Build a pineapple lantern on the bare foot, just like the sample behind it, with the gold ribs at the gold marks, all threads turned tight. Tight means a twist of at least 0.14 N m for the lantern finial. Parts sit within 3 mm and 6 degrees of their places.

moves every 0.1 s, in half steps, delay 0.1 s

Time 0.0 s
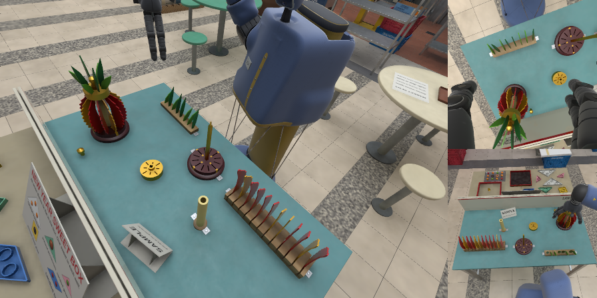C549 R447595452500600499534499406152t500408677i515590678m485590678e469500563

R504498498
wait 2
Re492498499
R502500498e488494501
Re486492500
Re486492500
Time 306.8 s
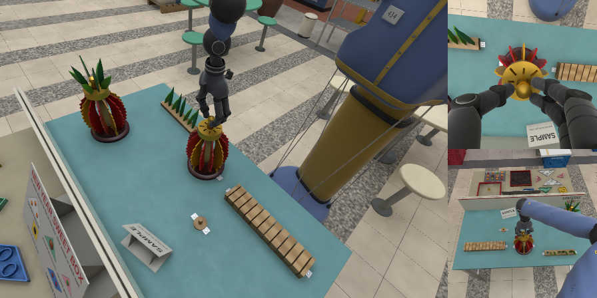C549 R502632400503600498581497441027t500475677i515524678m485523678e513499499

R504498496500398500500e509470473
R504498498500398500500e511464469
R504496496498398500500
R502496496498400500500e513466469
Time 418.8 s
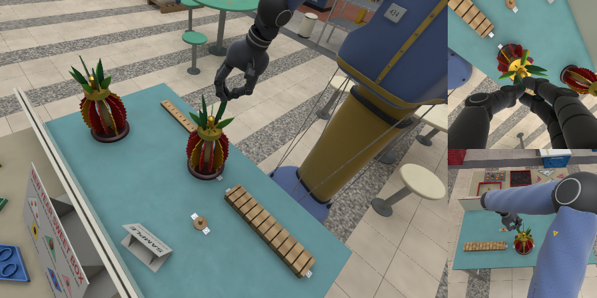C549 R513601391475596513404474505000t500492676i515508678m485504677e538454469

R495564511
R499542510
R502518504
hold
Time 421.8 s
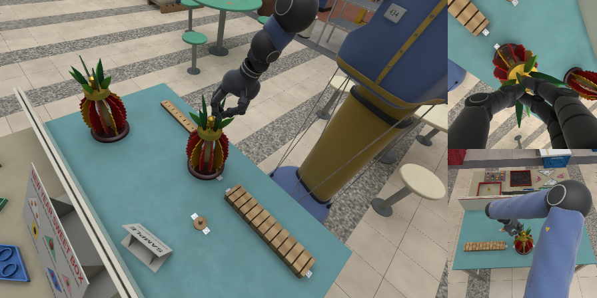C549 R511619392471595514405470505000t500492676i515508678m485504677e532466462

Rt500496499i500503500m500503500
hold
Ri500503500m500503500
Rt500496500i500503500m500503500
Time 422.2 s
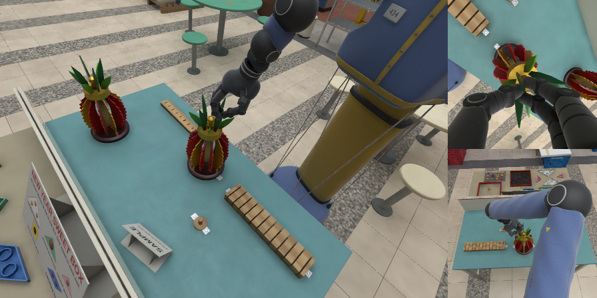C549 R511619392471595514405470505000t500490675i515509678m485506677e533466462

Rt500494501i500503500m500504500
Rt500494501i500504500m500504500
Rt500495501i500504500m500504500
Rt500497501i500504500m500505501
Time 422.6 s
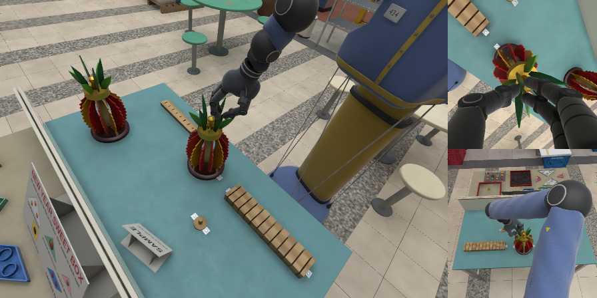C549 R511619392471595514405470505008t500482676i515514678m485511677e533466462

Ri500504500m500505501
Rt500498500m500506501
Rt500499500m500505501
hold
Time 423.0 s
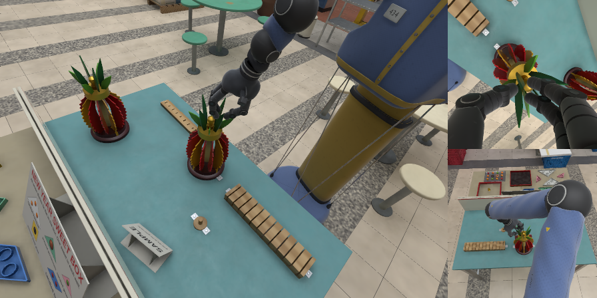C549 R511619392471595514405470505015t500480676i515518678m485517678e533466462

R504494498m500501500
R507478495t500503499i500498499m500497499
R511460493t500502500i500499500m500499500
R512450499500506498500t500503499i500498499m500498499
R509450513500514496500t500506498i500496499m500496499e508476517
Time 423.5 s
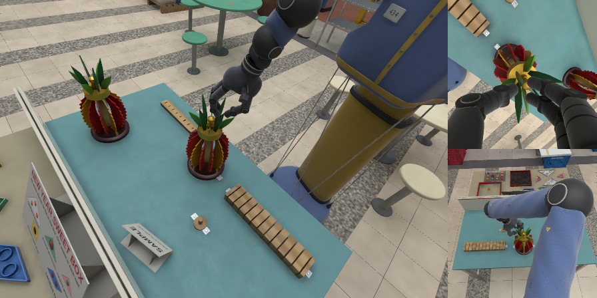C549 R512614391472595514405471506012t500482676i515517677m485516678e534462464

R502454540501530492500t500499500i500501500m500501500
R498458568500546486500t500501500i500500501m500499500
R495460580498552486500t500497501i500502501m500502501
R495464582500550486500t500498501
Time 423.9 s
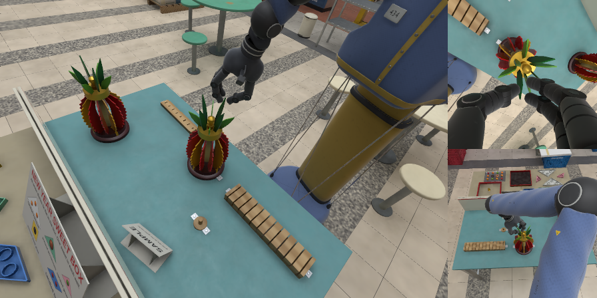C549 R513605399480596519406476525010t500484675i515516677m485515677e533459473

R498464576498548486500
R500464572498548486500
R500464572495548487500
R498466574495548487500e488508607
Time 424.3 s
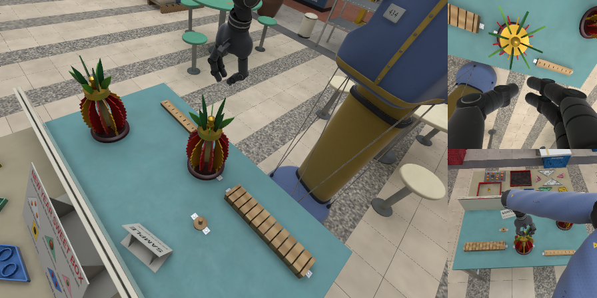C549 R512597418499598519422487561012t500482676i515517678m485516678e528459500

R498464576493548489500
R498466576493548489500
R498470568493544491500
R500474554493536493500
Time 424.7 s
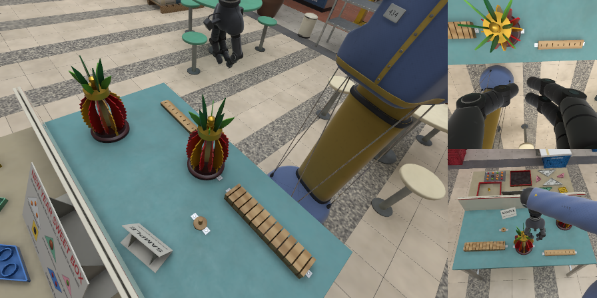C549 R511590435512599512447497585012t500482676i515517678m485516678e528461525

R503482528496520496500
hold
hold
hold
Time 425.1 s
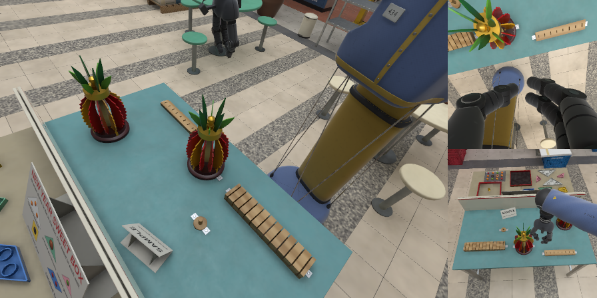C549 R511588440516598507458500591012t500482676i515517678m485516678e528462532

hold
hold
R503498506
hold
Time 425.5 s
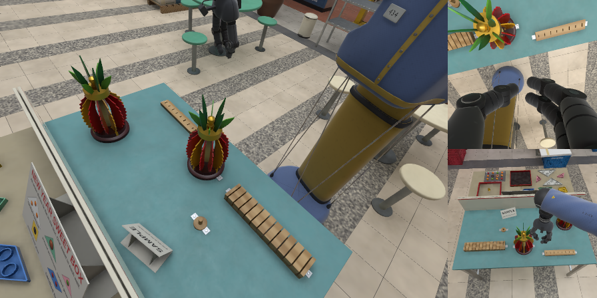C549 R511588440516598507458500591012t500482676i515517678m485516678e528462533

hold
hold
Rt500491500i500509500m500509500
Rt500483500i500517500m500518500
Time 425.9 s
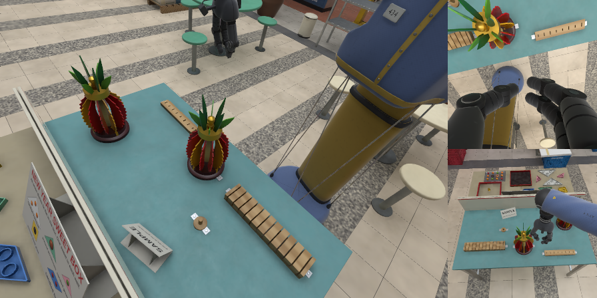C549 R511588441516598507458500591013t500482676i515517678m485516678e528462532

Rt500478500i500522500m500521500
Ri500517500m500517500
Rt500491500m500510500
hold
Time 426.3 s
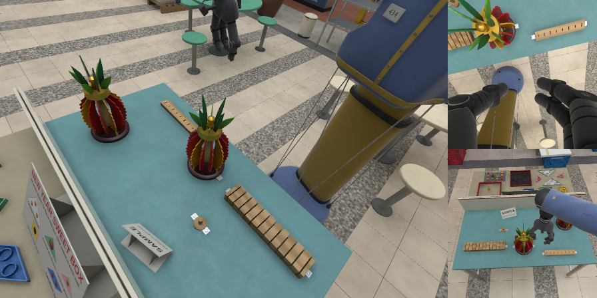C549 R511588441516598507458500591052t500462677i515537678m485536678e528462532

hold
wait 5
R504496496
hold
hold
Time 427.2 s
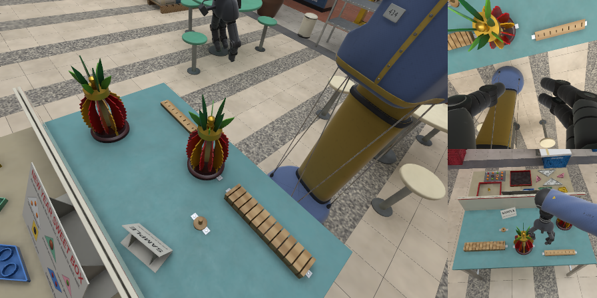C549 R511588440516598507458500591059t500459677i515540678m485540678e528462532

hold
hold
hold
hold
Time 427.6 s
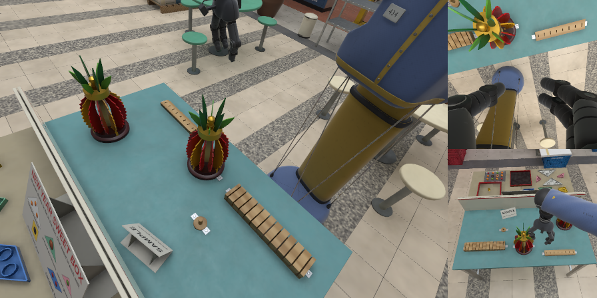C549 R511588440516598507458500591059t500459677i515540678m485540678e528462532

hold
hold
hold
hold
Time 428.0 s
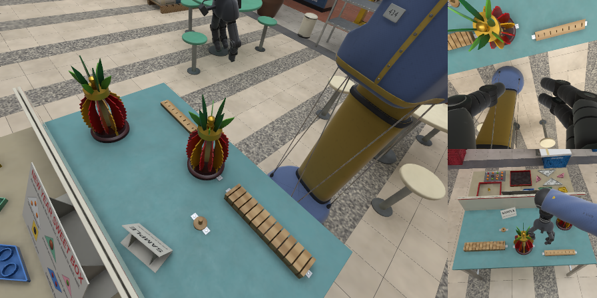C549 R511588440516598507458500591059t500459677i515540678m485540678e528462532

done
